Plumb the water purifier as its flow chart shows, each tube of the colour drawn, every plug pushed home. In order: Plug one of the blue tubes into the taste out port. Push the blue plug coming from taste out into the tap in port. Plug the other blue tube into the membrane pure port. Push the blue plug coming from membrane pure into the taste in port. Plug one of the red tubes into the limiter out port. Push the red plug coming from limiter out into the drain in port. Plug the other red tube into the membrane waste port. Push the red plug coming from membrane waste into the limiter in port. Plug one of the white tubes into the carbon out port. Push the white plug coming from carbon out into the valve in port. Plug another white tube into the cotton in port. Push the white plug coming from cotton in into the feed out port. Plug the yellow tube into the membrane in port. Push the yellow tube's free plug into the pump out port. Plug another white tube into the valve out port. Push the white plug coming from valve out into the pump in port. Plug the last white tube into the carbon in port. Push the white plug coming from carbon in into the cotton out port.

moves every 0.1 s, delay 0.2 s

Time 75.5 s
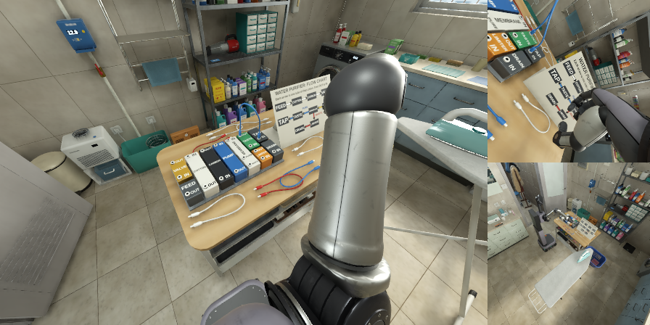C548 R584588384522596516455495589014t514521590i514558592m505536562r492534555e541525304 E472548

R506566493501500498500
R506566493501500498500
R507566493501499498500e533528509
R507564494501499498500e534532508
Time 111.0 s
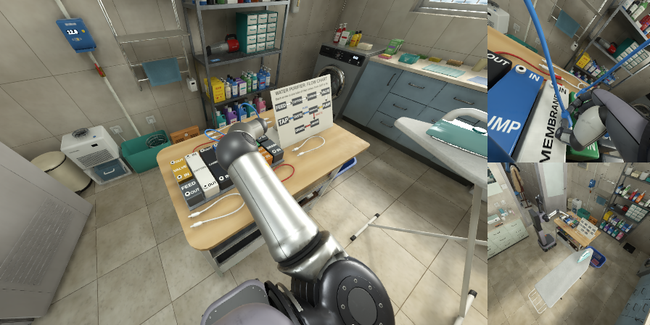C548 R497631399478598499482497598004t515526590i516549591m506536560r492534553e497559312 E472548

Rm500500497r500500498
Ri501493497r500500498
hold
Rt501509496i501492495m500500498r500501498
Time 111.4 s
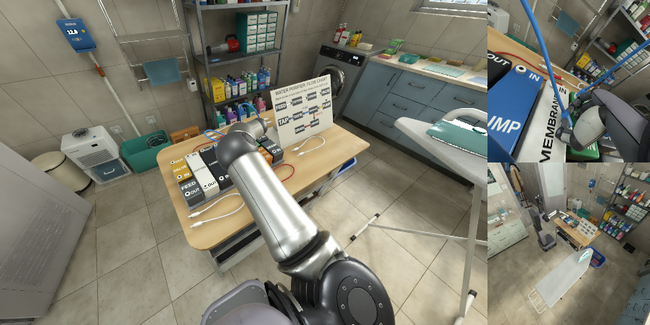C548 R497631399478598499482497598004t514526590i516548592m506536557r492534551e497559312 E472548

R500495498t502514493i503487492
R500490498t503517490i504484489m500501498
R499483498500500502500t503518490r500501499
R498478499499501505500i504483489m500501499
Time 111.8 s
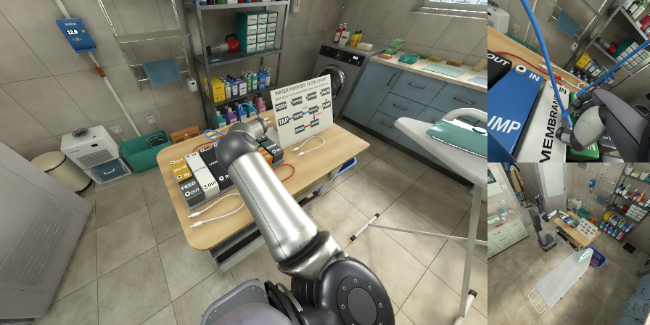C548 R497631399478598499482497598003t514526590i515548592m506536555r492535548e497559312 E472548

R498477498498501510500
R498478498497501514500
R497479497497501518500
R496481497496501521500
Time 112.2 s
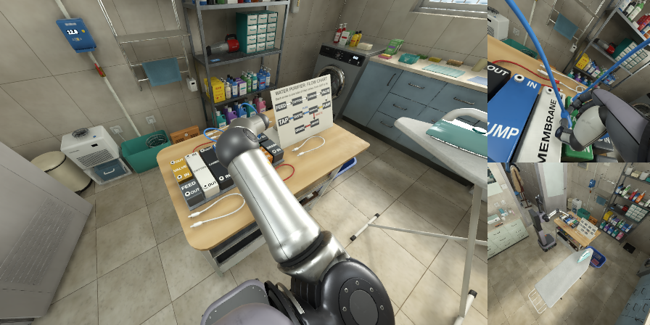C548 R497625399473596498482497598004t515526591i515548592m506538553r492536548e498556311 E472548

R496483497496502522500
R498485498496502522500
R502489498496502522500
R506494498496502522500e521503510
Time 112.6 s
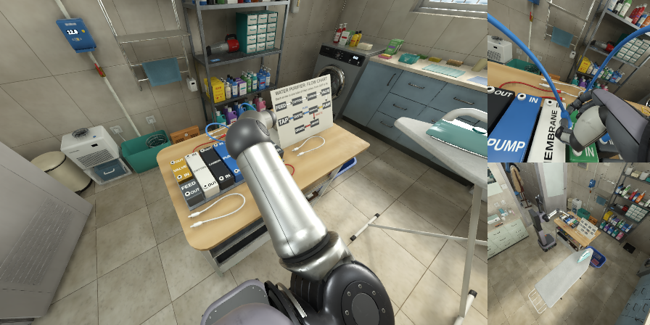C548 R495619399452588494484498599004t515526591i515548592m506538553r492536547e503552313 E472548

R512501499496503522500
R515506500497504522500
R518509500497504522500
R519509500498504522500
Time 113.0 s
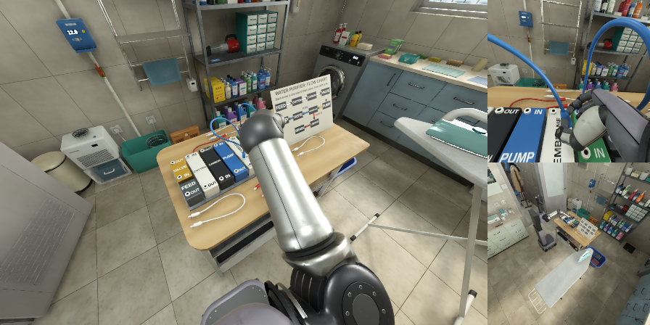C548 R496616398431572492488499599004t515526591i515548592m506538553r492536547e510552316 E472548

R520510500498504520500
R519511500499503517500
R516510500499502512500
R513507500
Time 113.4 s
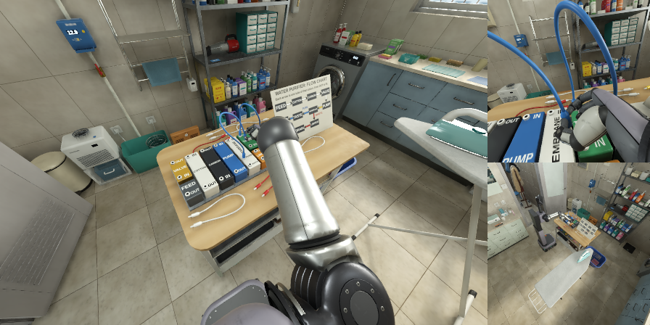C548 R501619399415552494493500600004t515526591i515548592m506538553r492536547e520557320 E472548

R508504499500501503500
hold
hold
hold
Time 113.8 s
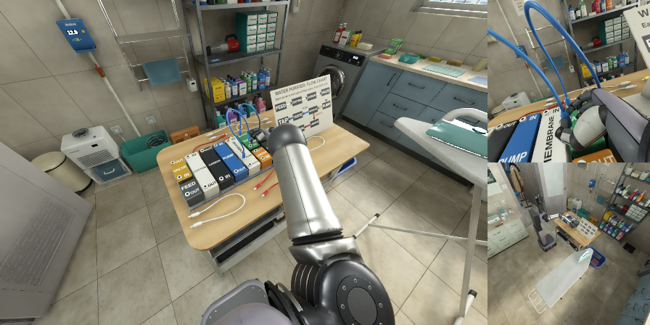C548 R506622399410543495495500600004t515526591i515548592m506538553r492536547e526562322 E472548

R500504499501500501500
R501509499503500502500
R502512499
R502511500503500502500
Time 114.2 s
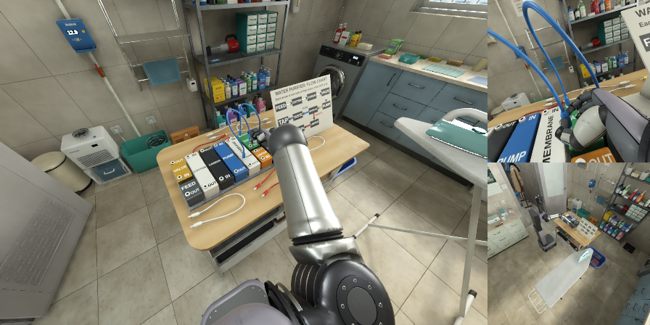C548 R506622399409542496495499600004t515526591i515548592m506538553r492536547e526563322 E472548

R501508499
R500506499t501517491i504485490m500500499r500501499
Rt500512494i502489493
Rt500513494
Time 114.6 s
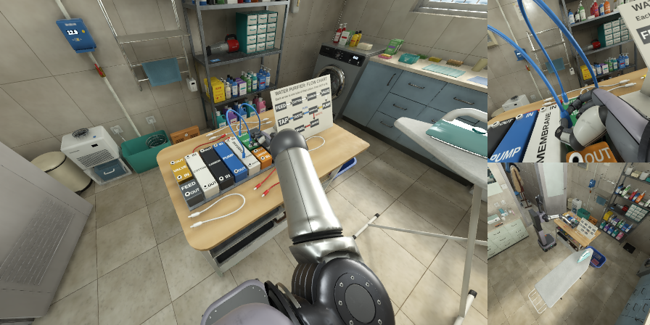C548 R507626399408540497495496600004t515526591i515548592m506538553r492536547e528567323 E472548

R500502499t500514493i502487492
Rt500516492i500486491
Rt501517490i501485489
Rt502518490i503483488
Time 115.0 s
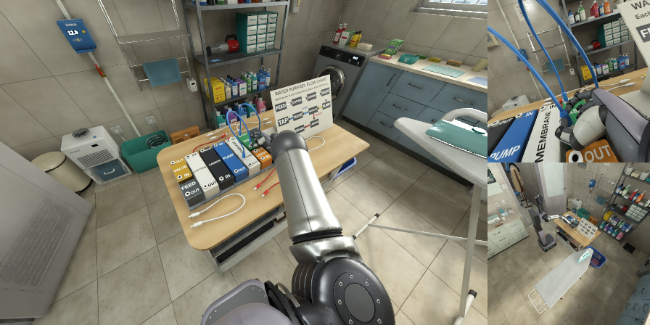C548 R507627400408540497495496600003t515527591i518547592m506538552r492537547e528568323 E472548

Rt502518490
hold
hold
R501498499
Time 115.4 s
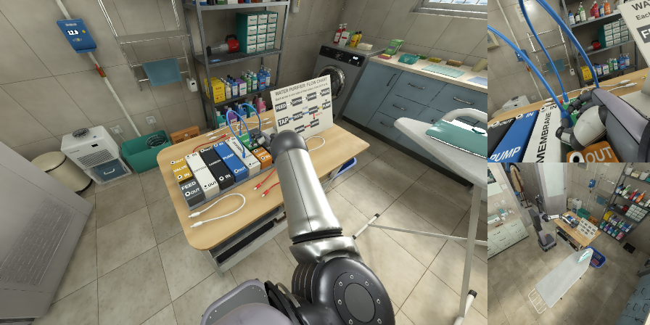C548 R507627400408540497495495600003t514527590i515548592m506538552r492537547e528568323 E472548

R501495499
R499494498
R497495497
R497499497t502514493i503487491
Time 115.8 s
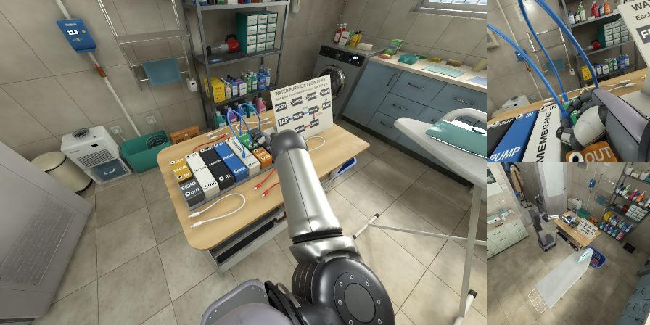C548 R507626400408540497495496600003t514527590i515548592m506538552r492537547e528567323 E472548

R498502498t502513494
R499504499
R500505499
hold
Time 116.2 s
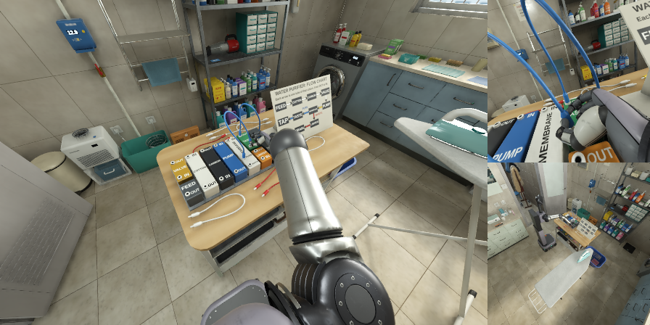C548 R506626399408540497495496600003t514527591i515548592m506538552r492537547e527566323 E472548

Rt502514493
Rt501515492i503485490
Rt502517491i504484489
Rt502518490i504483488
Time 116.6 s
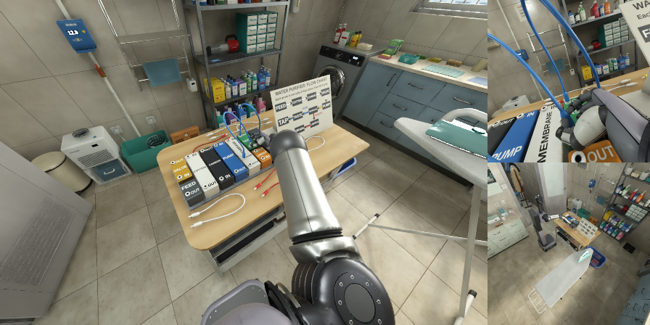C548 R506627399408540497495496600003t514527590i515548592m506538552r492537547e528567323 E472548

hold
hold
hold
R500499498
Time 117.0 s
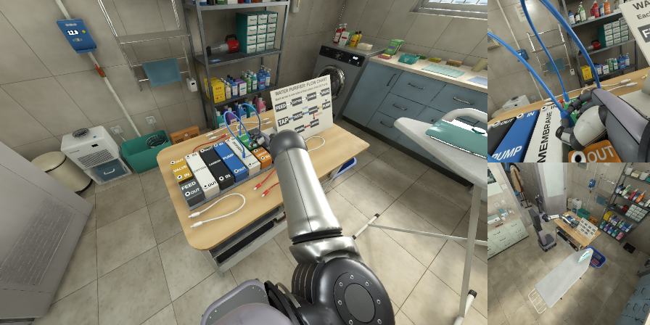C548 R506627399408540497495496600003t515527590i515548592m506538552r492537547e528567323 E472548

R500496498
R500495499
R500494501
R500496502
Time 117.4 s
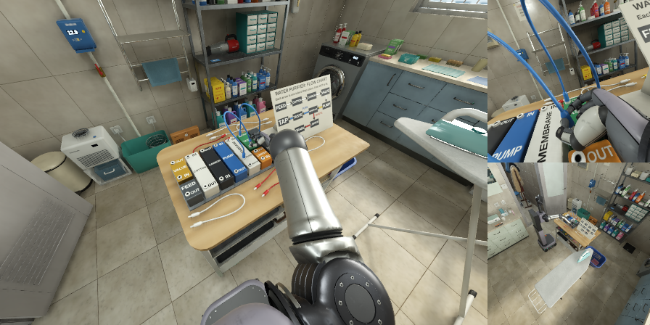C548 R506626399408540497495496600003t514527590i515548592m506538552r492537547e527567323 E472548

R501498502
R501502501
R500503500
R499504499
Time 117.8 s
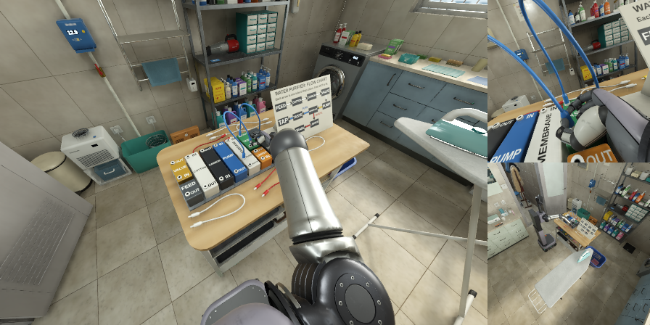C548 R507626400408540497495496600003t514527590i515548592m506538552r492537547e527566323 E472548

R499503499
hold
R500503499
hold
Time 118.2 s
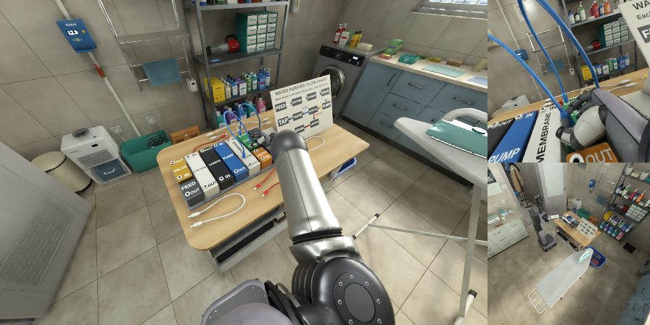C548 R507627400408540497495496600003t514527590i515548592m506538552r492537547e528568323 E472548

hold
hold
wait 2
R500499499
R500496499
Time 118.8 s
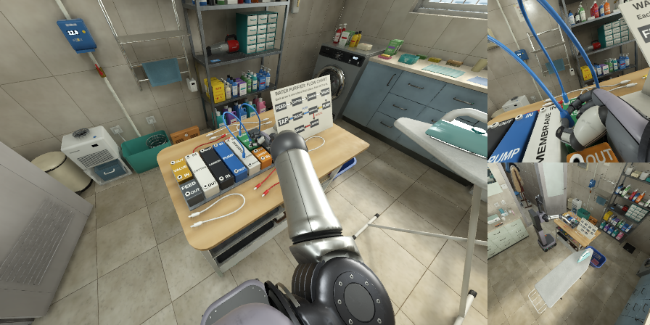C548 R507627400408540497495496600003t514527590i515548592m506538552r492537547e528568323 E472548

R499495498
R498494498
R497495497
R496497497
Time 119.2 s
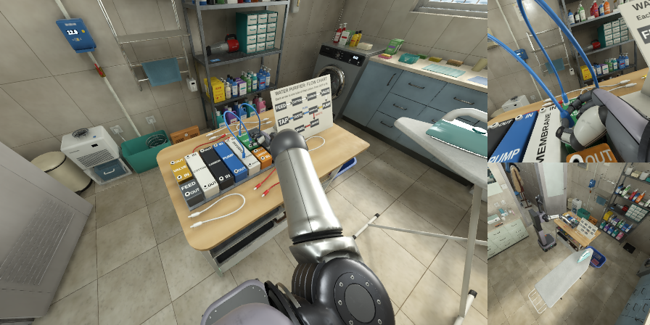C548 R507626400408540497495496600003t514527590i515548592m506538552r492537547e528567323 E472548

R496499496
R496500497
R498502497
R499503498
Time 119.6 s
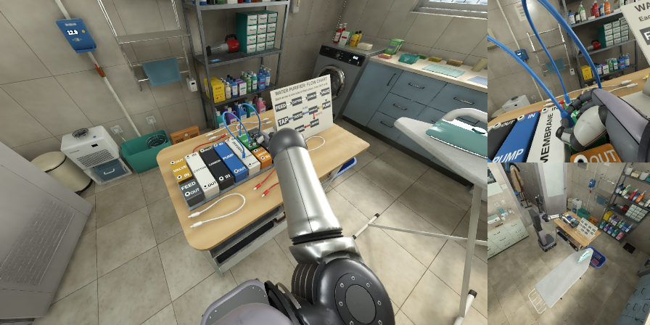C548 R505625399408540497495496600003t514527590i515548592m506538552r492537547e527566323 E472548

R499504498
R499504499
hold
hold
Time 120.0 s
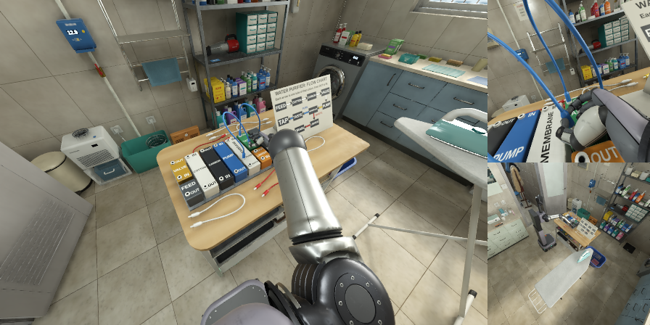C548 R505627399408540497495496600003t514527590i515548592m506538552r492537547e527566323 E472548

hold
hold
R500500499
hold
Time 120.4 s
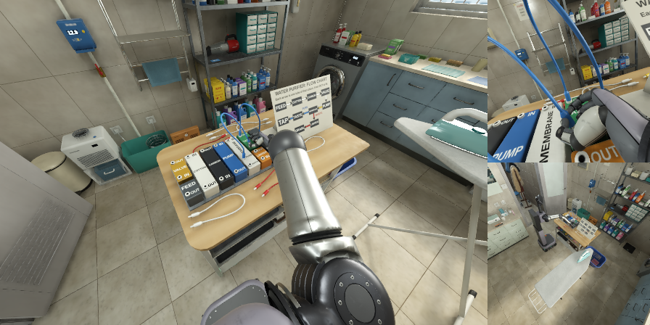C548 R505627399408540497495496600003t514527590i515548592m506538552r492537547e527567323 E472548

R501501499500500499500t503520489i505481484
R503502499502500496500t504524484i506477479
R505504500504500492500t504525483i506477478
R506506500506500493500
R506507500506501495500
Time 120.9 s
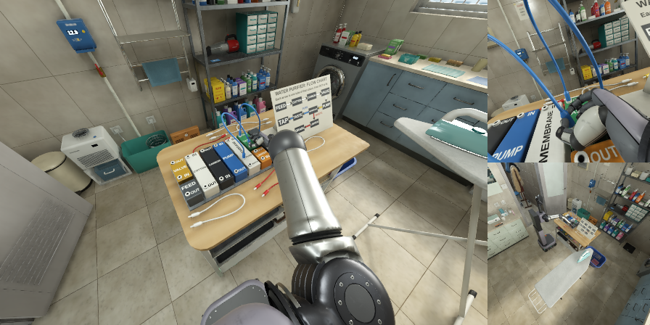C548 R505627399409541497495495600003t514527590i515548592m506538552r492537547e527567323 E472548

R506508499506501498500
R505509499505501499500
R504509499504500500500i506476478
R503508499504500500500
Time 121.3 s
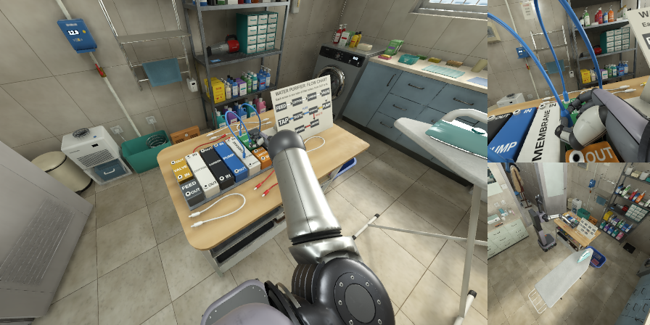C548 R507628400411546501495488599003t517528590i516548592m506538552r492537547e527567323 E472548

R502509499504500500500
R501510498504500499500
R500510498503501499500
R500511498503501499500
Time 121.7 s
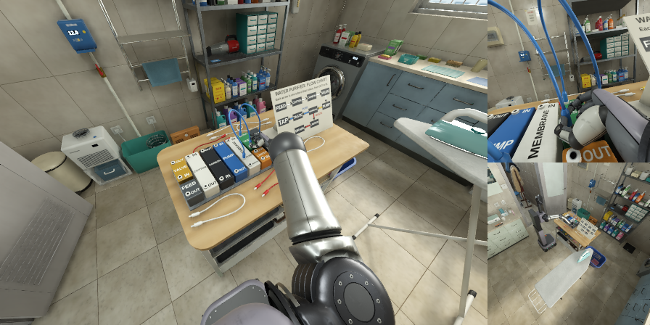C548 R507629400411545503495482598002t518528590i516548592m506538552r492537547e527569324 E472548

R501512498503501499500t500525482i505476480
R501512497503500499500
R502513498
hold
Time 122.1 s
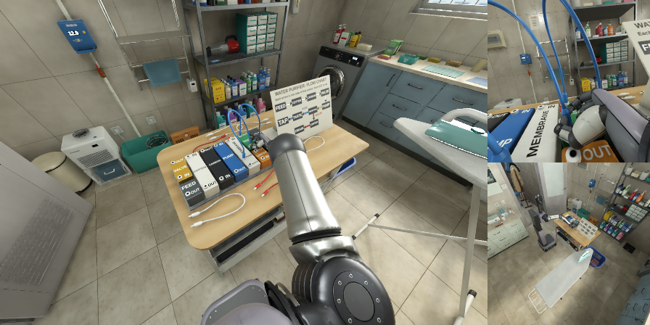C548 R506629400411545506495477597002t519529590i516548592m506538552r492537547e527570324 E472548

R502512499500500499500
R501512499
R501512499501500500500
R502511498502501500500
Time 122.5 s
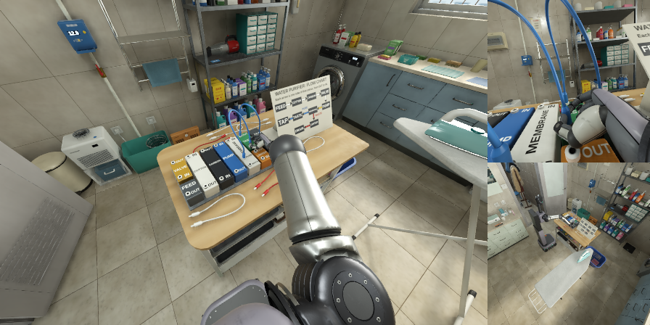C548 R507630400411545507495474596001t521530589i516549592m506538552r492537547e528571324 E472548

R502511497503501499500
R502511497502501499500
R502511497501500499500
Rt498521484i506475479
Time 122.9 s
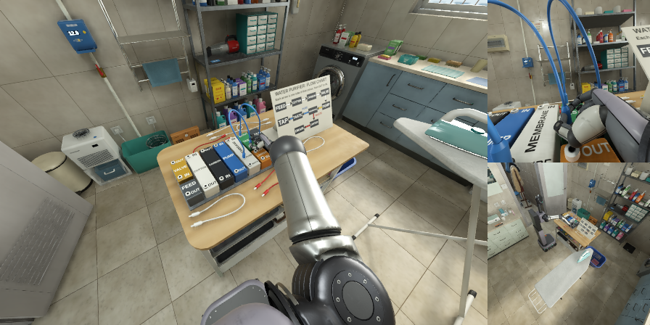C548 R507630400411544509495470595000t521531589i516549592m506538552r492537547e528571324 E472548

R502510498
hold
hold
hold
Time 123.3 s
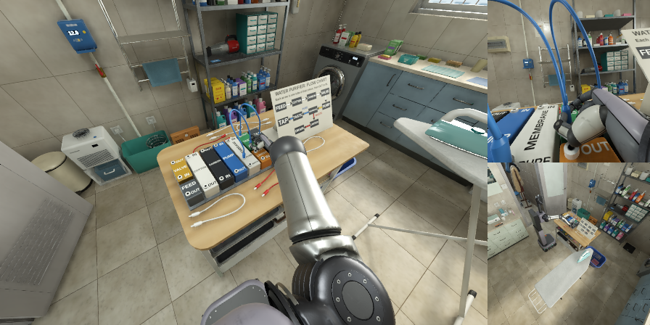C548 R507630400411544510495468595000t522532589i515550592m506538552r492537547e528571324 E472548

R500503498499500500500
R500498498500500500500t497516489i505479486
R500497498t499506497i502492496
R500497498t500499500i500501500
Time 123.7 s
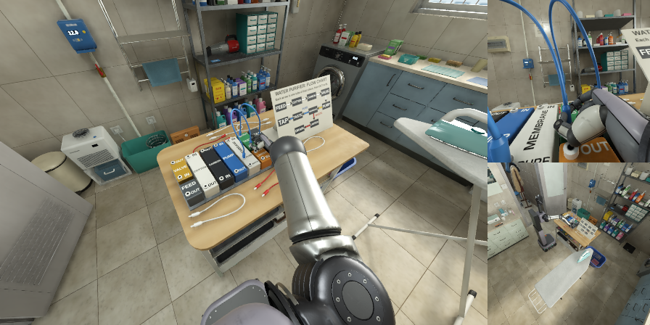C548 R507630400411544510495468595000t522532589i515550592m506538552r492537547e528571324 E472548

Rt500498500i499502500
Rt500497499i499502499
Rt500496499i499503499
Rt497494501i500505499m500499504r500498504
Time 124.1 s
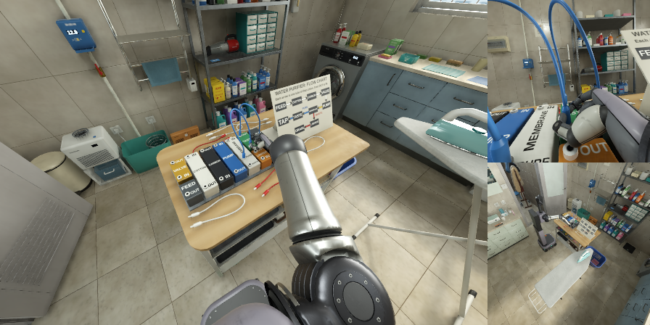C548 R507630399411544510495468595003t522529589i515553593m506538552r492537547e528570323 E472548

Rt495495502m500499505r500499504
Rt494497502i500501500m500500506r500499504
R499499499m500500505r500499504
R500499499t497497500i500501500m500500505r500499504
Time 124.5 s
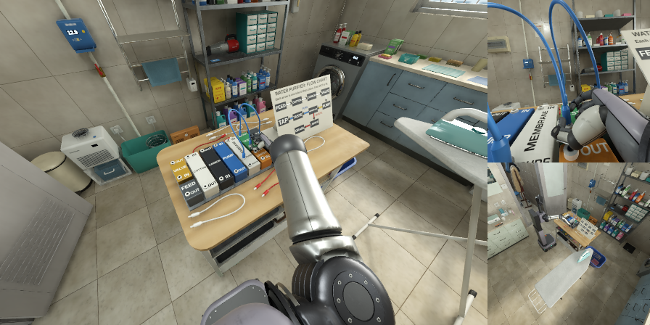C548 R507630399411544510495468595011t519524590i515557592m506537557r492535550e528570323 E472548

R504496499r500499504
R510494499
R514491500
R515492500t499500500
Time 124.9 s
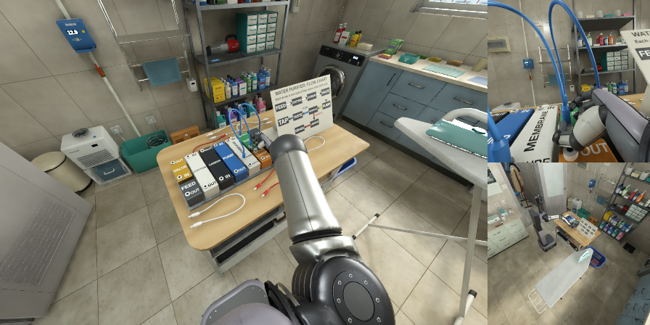C548 R508629399411544510495468595014t515521590i514558592m506537562r492534555e528570323 E472548

R511494500
hold
R501498498
hold
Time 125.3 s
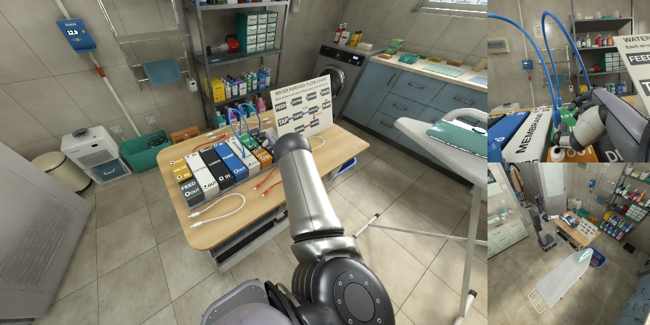C548 R512627399411544510495468595014t514521590i514558592m506537562r492534556e530569323 E472548

hold
R499499500496500499500
R498499500490500497500
R496499501484501496500
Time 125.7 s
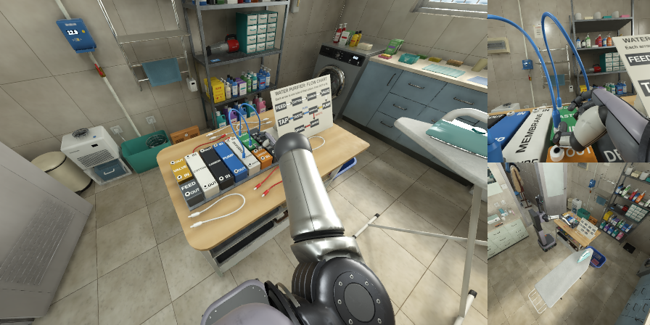C548 R512627399411544510495468595014t514521590i514558592m506537562r492534556e531568323 E472548

R495499500481501495500
R493499500481501495500
R491500500484501495500
R488500500
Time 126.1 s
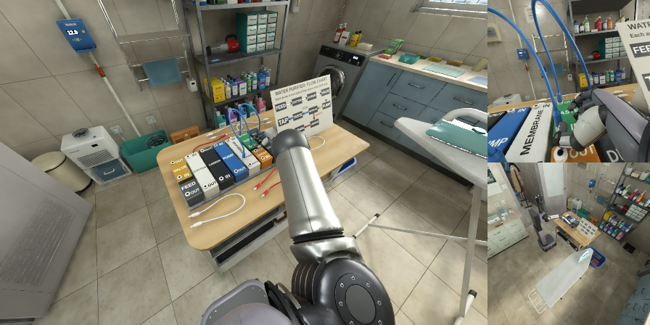C548 R511627399413549502494486599014t514521590i514558592m506537562r492534556e528566323 E472548

R487501499495500498500
R490501498
hold
hold
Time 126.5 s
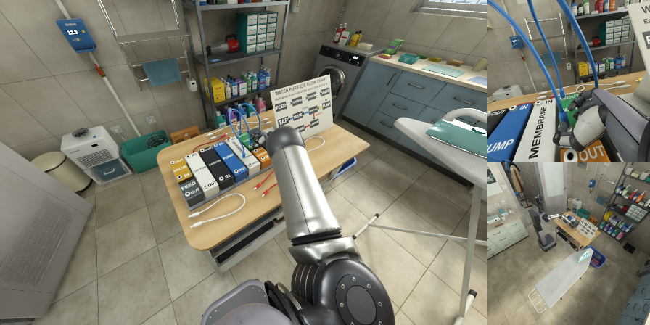C548 R508628399415552496495498600014t514521590i514558592m506537562r492534556e525564322 E472548

Rt500504500i500496500
Ri500495500
Rt500504500i500495500
Ri501495500
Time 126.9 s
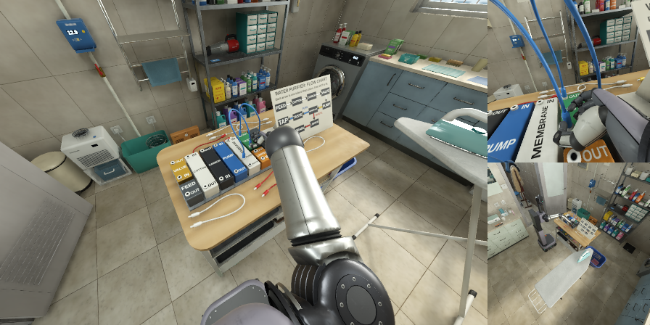C548 R507628399415552496494499600011t514523590i514556592m506537562r492534556e524564322 E472548

Rt501502500i501495500
Rt501502500i501495500
Rt500503500i500497500
Rt500500499i500498498
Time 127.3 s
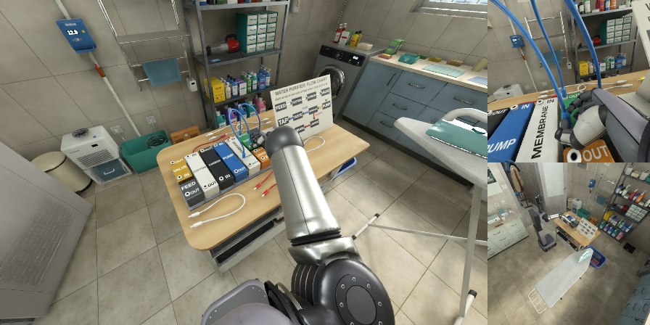C548 R507628399415552496494499600005t514526590i515550592m506537562r492534556e524564322 E472548

Rt500504498i501495497m500500498r500500498
Rt501507496i502492495m500500497
Rt501508496i502492495r500500497
R500499499500500502500t501509496i501490495m500500497
